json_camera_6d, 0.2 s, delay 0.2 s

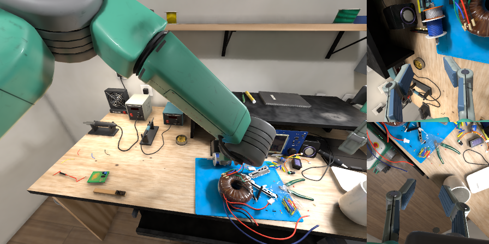R 389 50 320, 0 81 58, 88 -27 38, 40. L 124 94 477, -1 27 96, 2 96 -27, 50. Base. Camera 531, 0 -81 -59
{"right": {"position": [0.389, 0.050, 0.320], "rotation": [-0.468, -0.513, 0.719, 0.884, -0.273, 0.381], "gripper": 0.040}, "left": {"position": [0.124, 0.094, 0.477], "rotation": [1.000, -0.013, 0.011, 0.015, 0.964, -0.266], "gripper": 0.050}, "base": [0.000, 0.000, 0.000]}

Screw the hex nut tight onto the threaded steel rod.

{"done": true}
